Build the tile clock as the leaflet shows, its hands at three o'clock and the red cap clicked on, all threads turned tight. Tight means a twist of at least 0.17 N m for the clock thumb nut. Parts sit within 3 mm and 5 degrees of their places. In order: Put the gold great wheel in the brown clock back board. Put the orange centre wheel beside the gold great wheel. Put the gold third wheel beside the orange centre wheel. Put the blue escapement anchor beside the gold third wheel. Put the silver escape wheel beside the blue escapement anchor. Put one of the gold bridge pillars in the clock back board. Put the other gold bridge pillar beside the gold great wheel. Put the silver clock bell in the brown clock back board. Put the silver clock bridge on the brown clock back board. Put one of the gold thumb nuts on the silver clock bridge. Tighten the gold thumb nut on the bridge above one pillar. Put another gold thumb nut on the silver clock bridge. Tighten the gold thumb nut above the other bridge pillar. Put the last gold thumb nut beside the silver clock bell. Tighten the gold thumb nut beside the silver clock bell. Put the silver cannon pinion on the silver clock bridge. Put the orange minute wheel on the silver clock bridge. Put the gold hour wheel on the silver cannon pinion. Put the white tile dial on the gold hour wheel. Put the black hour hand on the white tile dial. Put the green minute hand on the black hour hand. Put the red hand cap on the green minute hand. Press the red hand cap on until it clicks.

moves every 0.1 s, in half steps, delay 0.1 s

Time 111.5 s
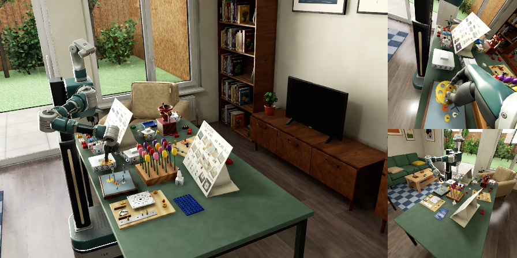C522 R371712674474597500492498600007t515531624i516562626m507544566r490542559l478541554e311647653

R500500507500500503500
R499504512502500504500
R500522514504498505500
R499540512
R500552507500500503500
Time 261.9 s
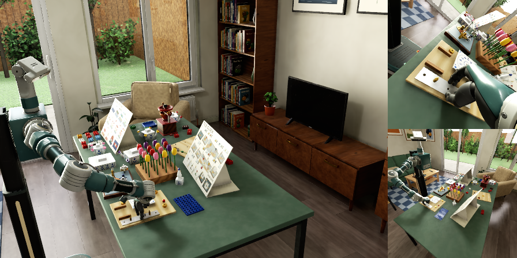C522 R428748591499600501459498591023t516529624i523565625m507568625r490541558l478541552e382659533

R545500505500516500500
R545502505501514498500r499501499
R541502504501514498500
R526502501500516500500r500502499
R513502499498516499500
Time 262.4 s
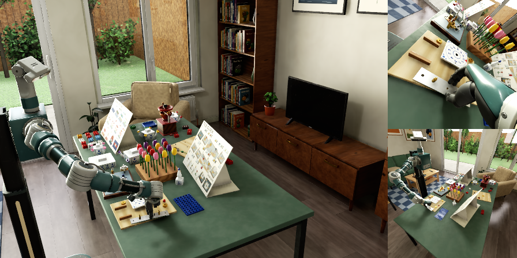C522 R440748592499600502472498596023t517529624i523565625m507568625r490542556l478542551e385662538

R503502495498516499500
R501500496501516498500
R498500496500518500500
R497500498500516500500
R498500496500516500500
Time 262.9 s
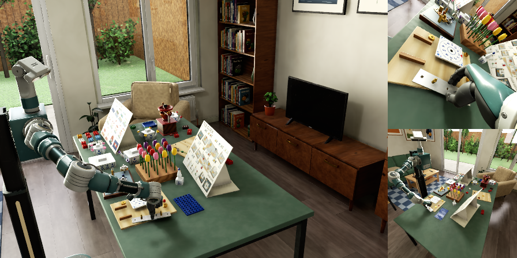C522 R441748591500600502486498599023t515529624i523565625m507568625r490543556l478542551e384662536

R498500496500516500500
R498500496500516500500
R497500498500516500500
R497500498500516500500
R497500498500516500500
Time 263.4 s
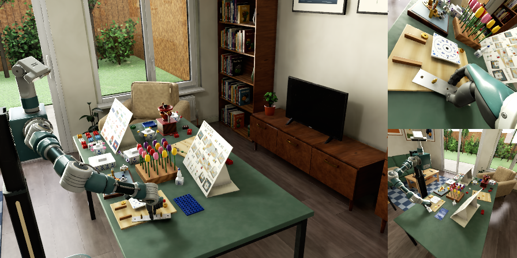C522 R441748590500600502500498600023t515529624i523565625m507568625r490543556l478542551e382660534

R497500498500516500500
R498500496500516497500
R498500496500516497500
R498500496500516500500
R500500497500516500500
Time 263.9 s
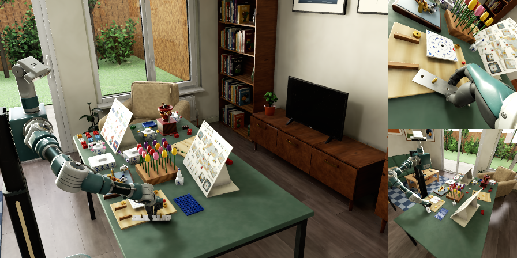C522 R441748589501600502514498599023t515529624i523564625m507568625r490543556l478542551e379659531

R500500497500516500500
R497500498500516500500
R497500498500516500500
R497500498500516500500
R498500496500516500500
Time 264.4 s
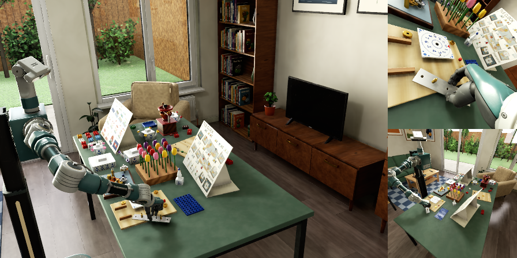C522 R441748588501600502528498596023t516529624i523564625m507568625r490543556l478542551e377657529

R498500496500516500500
R500500497500516500500
R498500499500516500500
R498500499498514499500
R498500499498516499500
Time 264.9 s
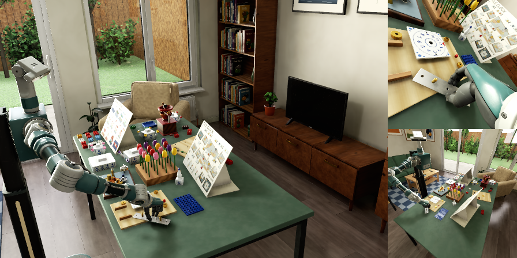C522 R441748587500600502542498591023t516528624i523564625m507568625r490543556l478542551e376656528

R500500497500516500500
R498500496500516500500
R500500497498516499500
R498500499498516499500
R498500499500516500500
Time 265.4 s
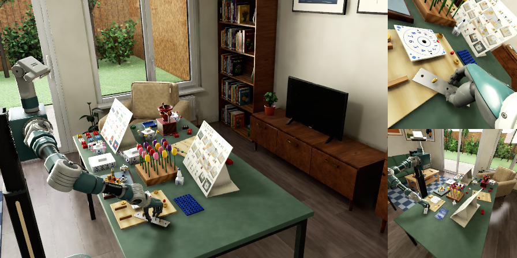C522 R442748586501600501554498584023t516528624i523564624m507568625r490543556l478542551e374655526

R500500497500516500500
R498500499500514500500
R498498499498514499500
R498498499498516499500
R497498498500516500500
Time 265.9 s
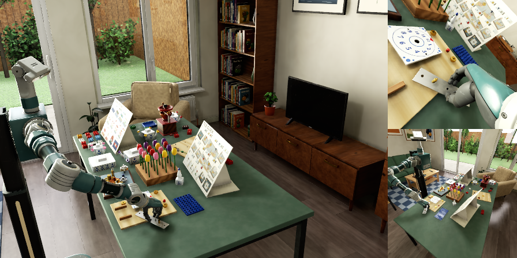C522 R442749585501600501565498576023t516528624i523564625m507568625r490543556l478542551e373654526

R497498498500516500500
R498498499501516498500
R497498500501516498500
R497498500500516500500
R497498500500516500500
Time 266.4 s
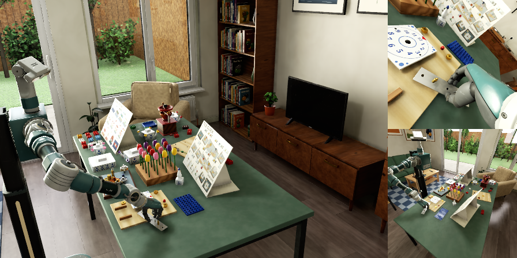C522 R442749584502600502576498565023t516528624i523564625m507568625r490543556l478542551e372653525

R496498499500516500500
R496500499500514500500
R497498498500514500500
R498498499500516500500
R496500499500516500500
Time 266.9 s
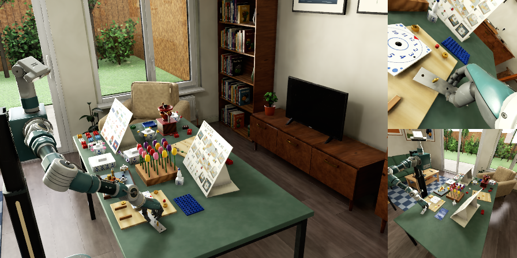C522 R442748583502600501584498554020t516530623i523565625m507565624r490543556l478542551e372653524

R497500500500516500500t499500500m500501501r499500501
R498500499502512501500r500499501l501500501
R498500499502510501500r500499502
R498500499502506501500l500499501
R498500499502502501500t501504499i500497500m500496499
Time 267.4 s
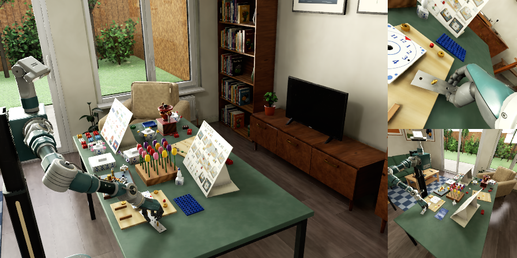C522 R442749583501600502590498544020t515530623i523565625m507566625r490542557l479542552e371653524

R498502499503500502500r500500499
R498502499504500501500l500501499
R497502500504500501500r500501498
R497502500503500502500
R497504500503500502500
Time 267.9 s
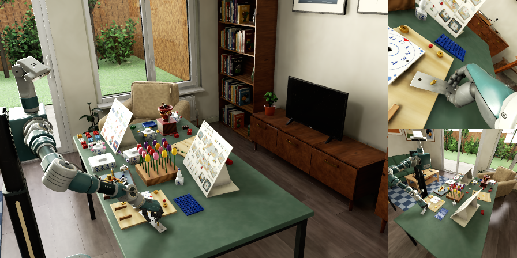C522 R443749583500600506590497544017t515531623i523563625m507562624r490543556l478542551e371653524

R497504500503500502500
R497504500503500502500
hold
hold
hold
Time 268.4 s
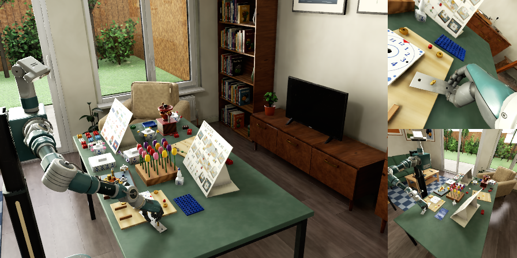C522 R443749583499600508590498544016t515531623i523562625m507562624r490543556l478542551e371653524

Rt500502500i500501500m500501501r500500501
Rt500495501i500507501m500508501r500499502l500500501
Rt500487501i500514501m500515501r500499505l501499504
Rt500484501i501517501m500515501r500498505l501498505
Ri501515500m500511500
Ri500505500m500509501r500500502
Rm500503500r500500502l500500502
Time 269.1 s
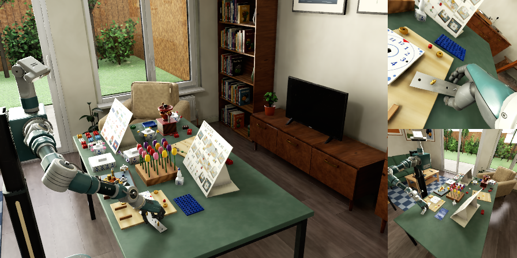C522 R443749582498600508590498544047t515516624i524579625m507577625r490541562l478540556e371653524

hold
Rm500498500r500500502l500500502
Rr500500502
hold
Rr500499501l501499501
Rr500499501
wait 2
R494500501
hold
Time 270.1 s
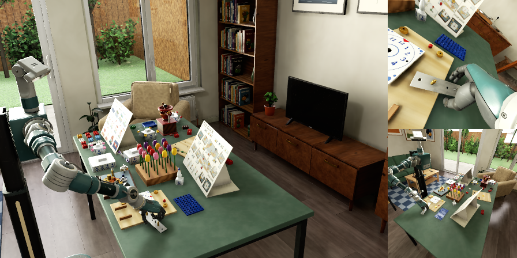C522 R443749582498600508590498544050t515514624i523580626m507579625r490540566l479539560e371653524

hold
hold
R498488503
R498476503
R496458502
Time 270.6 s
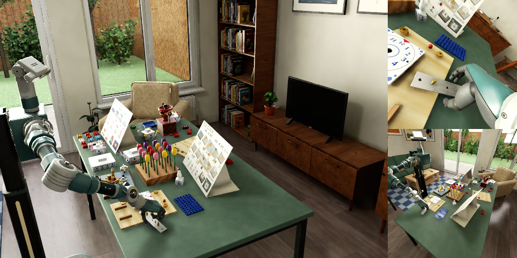C522 R443748583498600508590498544050t515514624i523580626m507579625r490540566l479539560e371653524

R496450502
R499458502499500502500
R499478504499500504500
R499492504
R498496503
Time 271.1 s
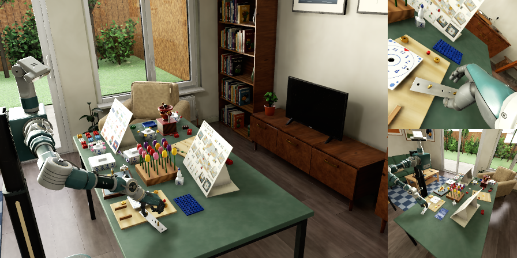C522 R443739583496600508590500544050t515514624i523580626m507579625r490540566l479539560e368650522

hold
hold
hold
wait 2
R497500500500496500500t500502500i500499500m500499500
R500498500498490499500t500507500i500497500m500497500r500500498l500500499
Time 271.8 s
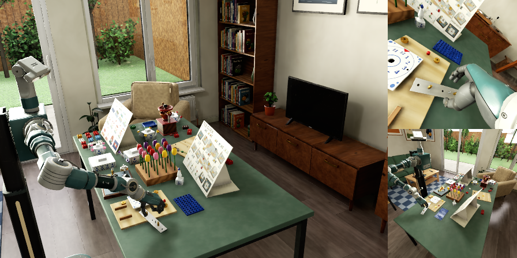C522 R442739583496600508590500544050t515514624i523580626m507579625r490540566l479539560e368649522

R501498498500484497500t500502500i500499500m500499500r499500500l500501500
R501498498500478497500t500506500i500496500m500497500r500500499l500500499
R502500497501474498500t500498500i500499500m500500501r500500501l500500501
R504498498502472497500m500501500
R503498500501478496500i500501500m500501500
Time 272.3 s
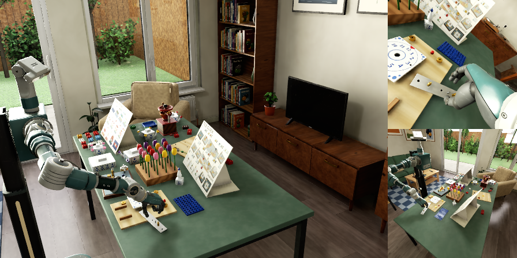C522 R443739582496600507582499557042t515519625i523576626m506576625r490540565l479539559e369650522

R499498502500486497500
hold
hold
hold
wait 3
R498504503
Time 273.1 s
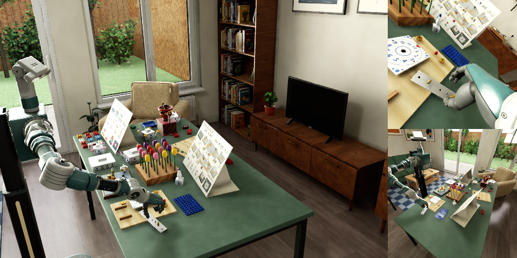C522 R444739582497600507575498566046t515516624i523577626m506577625r490540566l479539560e369650523

R498514503
R495530504
R495540504502502501500
R495542504
R496536502
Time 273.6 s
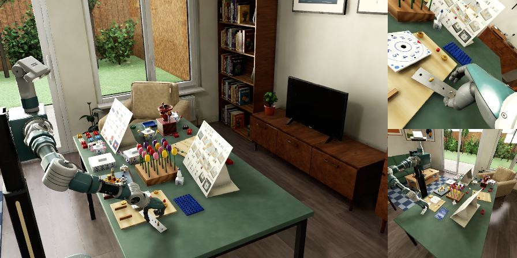C522 R444746582496600508575498566046t515516624i523577626m506577625r490540566l479539560e371652524

R496524502
R496514502
hold
hold
hold
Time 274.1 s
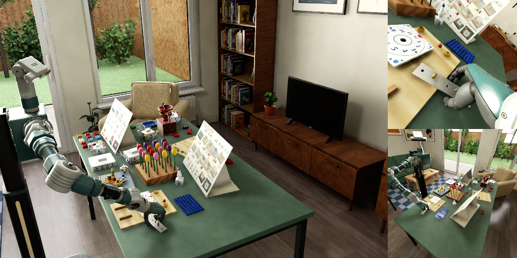C522 R444751582496600509575497566046t515516624i523577626m506577625r490540566l479539560e373655526

hold
hold
R498496503
hold
R498496503
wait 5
Rt500506500i500495500m500495500
hold
Ri500494500m500495500
Rt500505500i500494500m500495500
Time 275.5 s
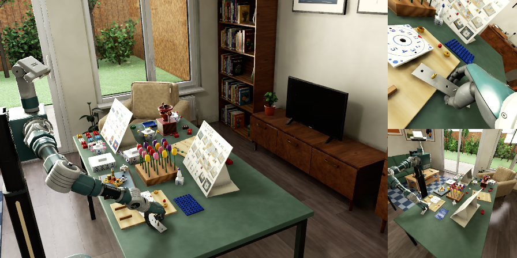C522 R444751582496600509575497566037t515521625i523573626m506573625r490540566l479539560e373655526

Rt500499500i500499500m500495500
Rt500504499i500498499m500499499
Rt501512497i500495498m500497498r500500498l500500498
Rt502519496i499492498m500494498r500500497l501500497
Rm499493498r500500497
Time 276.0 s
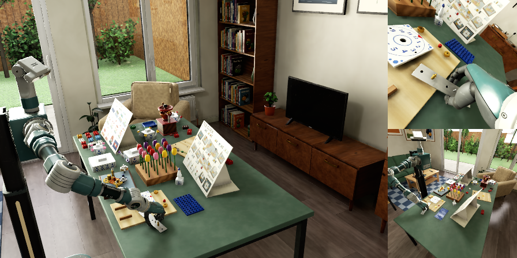C522 R444751582496600508575497566034t515522624i524571625m507571625r490540565l479539559e373655526

Ri499491498m499492498r500500497l501501497
Rr500500497
Rr500500497l500500498
Rt501517496r500500497l500500498
R498492503
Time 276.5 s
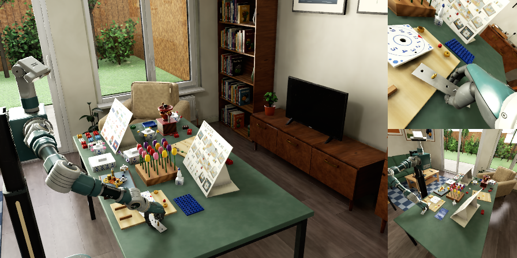C522 R444751582496600509575497566033t515523624i524571625m506571625r490540560l479540555e373655526

R498482503r500501497l500501498
R498462503
R498440503
R498416503r499501499l500501498
R498400503
